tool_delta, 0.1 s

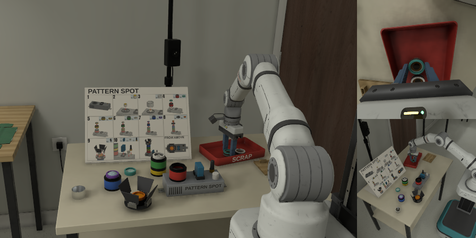R 232 637 1398, 0 100 0, -44 0 90, 43. Base. Camera 666, 1 34 94, 100 -4 0

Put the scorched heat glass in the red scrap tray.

R500500508500500500498 B500500500
